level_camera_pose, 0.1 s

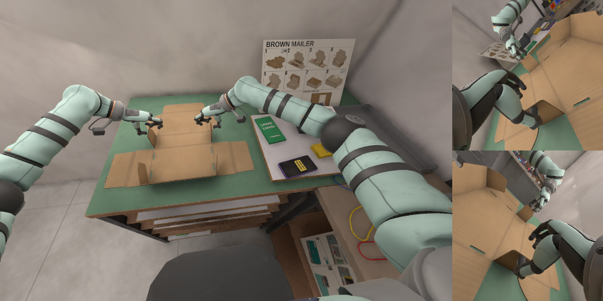R -63 427 428, -21 98 1, -98 -21 2, 25, tips 13 13 91, 14 65 91, 5 37 62. L -262 428 401, 20 98 7, -92 21 -32, 27, tips 13 -11 90, 13 -65 92, 5 -37 62. Base. Head -8 44. Camera 502, 2 80 59, 100 -2 0
R484607357479598501402479502025t500500500i500500500m500500500 L434607350520598507408521468027t500500500i500500500m500500500 B500500500 E500500

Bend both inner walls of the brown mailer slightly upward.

R488601358479598500402479502028t499498499i499503500 L431601350520598506407521468028i500498500
